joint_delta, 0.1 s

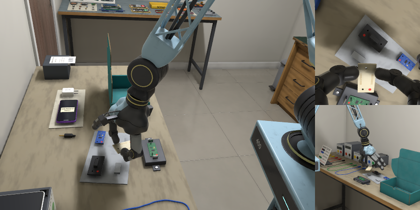R joints 4 21 -5 134 12 11 33, 576 -72 79, 25 -3 -97, 58 -79 17, 28, tips 0 -28 158, 30 104 172, 0 23 160, -30 107 171. Torso joints 495. Base. Camera 503 498 624, -4 -83 -55, -100 -1 9

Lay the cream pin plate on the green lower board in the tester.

R478485453521573504610485t500508496i500494503m500485493r500496502 B500500500
